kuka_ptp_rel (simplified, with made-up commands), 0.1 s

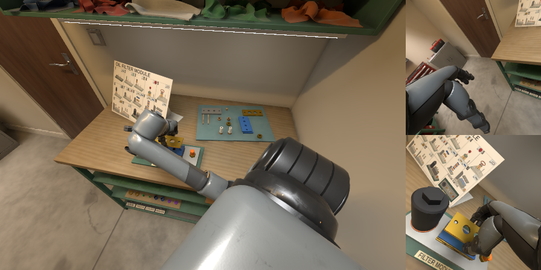R joints 8 8 -15 116 -27 -109 64, 498 -276 123, 0 0 -100, 52 -85 0, 48, tips 17 11 124, 26 75 125, 6 76 124, -14 43 57. L joints 20 47 -7 128 39 -97 36, 542 272 254, 0 0 -100, -100 0 0, 96, tips 17 13 122, 29 -106 123, 6 -107 125, -18 -107 121. Torso joints 730. Base. Head -48 48. Camera 103 -59 623, 45 -50 -74, -74 -67 0

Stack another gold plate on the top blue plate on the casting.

R: PTP_REL {A1 -0.48, A2 0.00, A3 -0.07, A4 -0.15, A5 -0.02, A6 0.57, A7 0.25}
R: GRIP(33.6)
